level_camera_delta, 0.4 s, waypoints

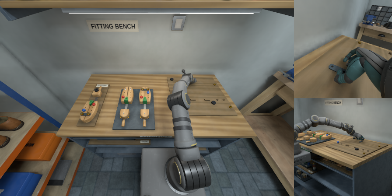R 372 593 693, -7 81 58, 99 0 11, 18, tips 14 18 91, 14 61 92, 6 37 62. Base. Head 0 49. Camera 622, 0 76 65, 100 0 0

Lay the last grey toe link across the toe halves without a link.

R498512511500500500501t500499500i500500500m500500500
